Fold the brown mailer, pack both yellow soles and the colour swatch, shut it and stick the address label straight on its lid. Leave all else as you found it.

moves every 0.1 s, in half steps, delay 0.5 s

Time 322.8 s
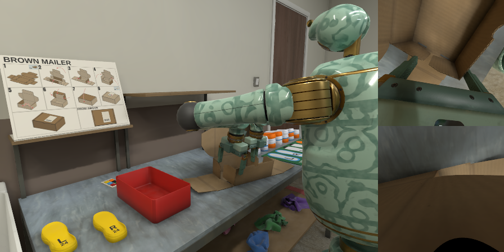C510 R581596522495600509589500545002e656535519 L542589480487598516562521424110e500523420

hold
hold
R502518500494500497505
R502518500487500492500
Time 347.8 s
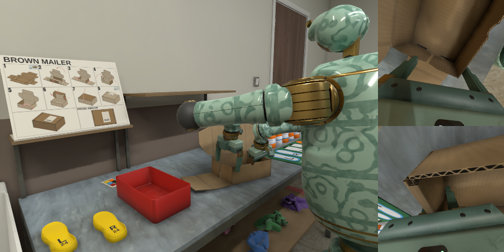C510 R585603515500596528410513458023e655544515 L539585483492599511560514421110e499521420

L410514478494414489500
L408526478497412490495
L421538482499418490500
L438548486501428490500
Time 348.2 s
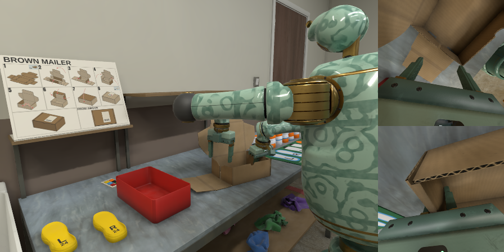C510 R583602515491596526409503458012e659545515 L525579480500600501590500456077e496515415

L459556491503444490500
L473554495505460491500
L485534496503478496500
R503504504505502495500 L494512499502494498497
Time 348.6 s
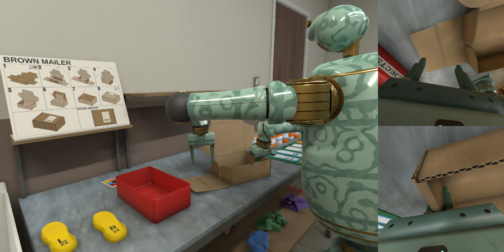C510 R583603515489596526410501457009e660545515 L507585475508600501598492518072e492516406

L500502500500500500497
hold
hold
hold
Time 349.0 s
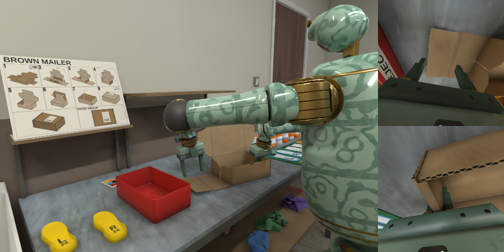C510 R583603515489596526410501457009e660545515 L502594474513599505590486542072e491521401

hold
L502500500
hold
L502500498
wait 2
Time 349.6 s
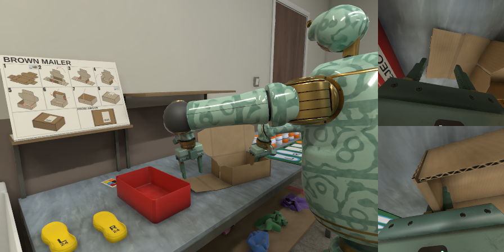C510 R583603515489596526410501457009e660545515 L502594474513599505590486542069e491521401

L500500500
L500504500
L500520498502500498500
L499538494501498496500
L499546492501498496500
L501542494502498498500
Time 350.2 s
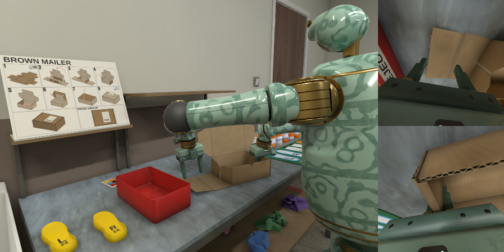C510 R583603515489596526410501457009e660545515 L502594474513599505590486542069e491521401

L510526501502498498500
L519502508
L524472511500500502500
L528452512499500504500
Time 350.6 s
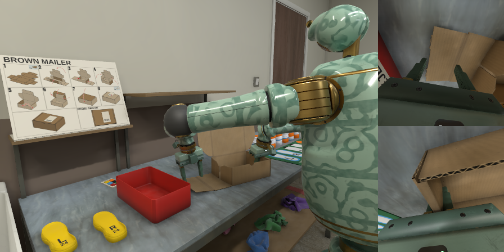C510 R583603515489596526410501457009e660545515 L502601473515599506589484542069e492525401

L543448519495500509500
L554454525492500513500
L558468527492500515500
L549480522494500515470e519474554
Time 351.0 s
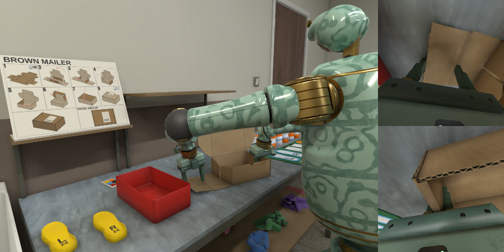C510 R583603515489596526410501457009e660545515 L504602474515599507589484543070e492525401

L523504509495500509500
L498526498498500502460
L485544492500500500476
L485548492500500500493
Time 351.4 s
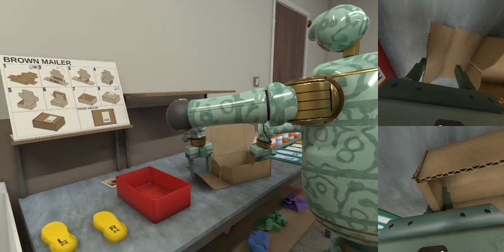C510 R583603515489596526410501457009e660545515 L515592479503600501590497544069e494519409

L491532495
L498514498
hold
hold
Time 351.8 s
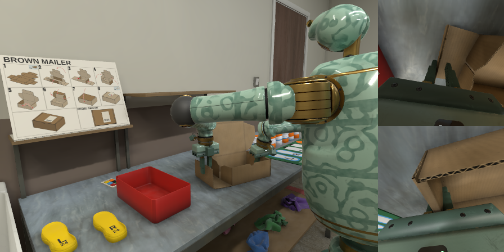C510 R583603515489596526410501457009e660545515 L515596479500600500590500544016e496520413

L502498500500500500485
hold
hold
L498496500500500500500
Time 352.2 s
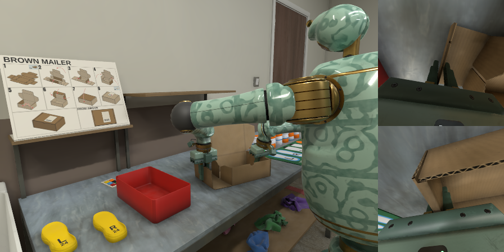C510 R583603515489596526410501457009e660545515 L514601478500600500590500544014e496522412

L500490500
L502476502
L506462503
L515446506
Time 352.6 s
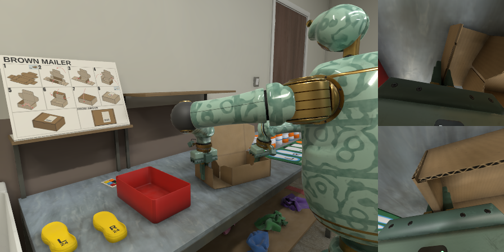C510 R583603515489596526410501457009e660545515 L514600478500600500590500544002e496522412

L524438511
L532438516
L537446517
L534460516
